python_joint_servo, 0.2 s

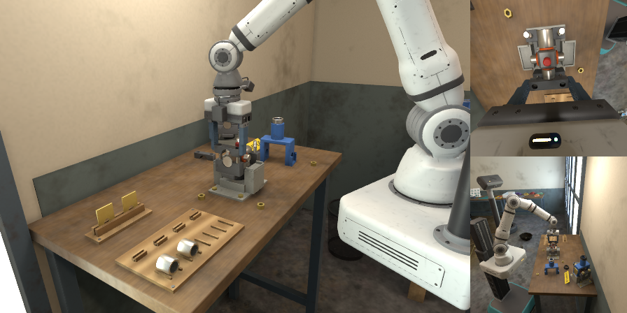R joints -44 20 110 0 49 112, 403 337 133, 0 0 -100, -93 -38 0, 75. Torso joints 484. Base. Camera -253 770 407, 77 -53 -36, -57 -82 -2
arm.servo_j([-0.775, 0.352, 1.923, 0.002, 0.864, 1.959])
arm.gripper.move(0.075)
torso.move(0.484)
base.move(0.000, 0.000, 0.000)

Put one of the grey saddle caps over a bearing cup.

arm.servo_j([-0.775, 0.358, 1.927, 0.002, 0.854, 1.959])
arm.gripper.move(0.066)
